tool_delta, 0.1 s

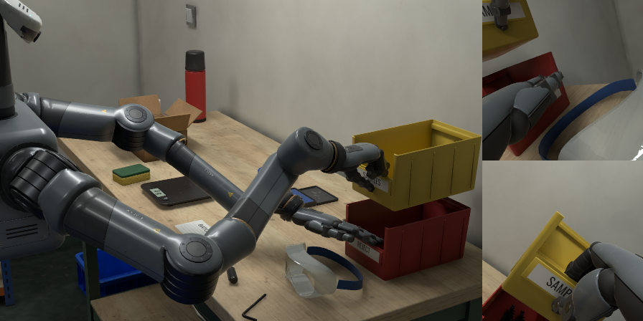R 281 529 1368, 47 85 25, 75 -53 40, 0, tips 17 38 122, 24 53 124, 6 53 124, -14 42 57. L 205 711 1358, 27 88 -38, -92 35 16, 29, tips 58 -103 74, 33 -143 96, 6 -154 100, -22 -143 98. Camera 729, 0 33 94, 100 -1 0

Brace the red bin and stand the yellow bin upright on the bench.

R500503496499500500500t505528486i499487494m500488492r500500500 L500501501500501499499i500499500m500501501r500500500
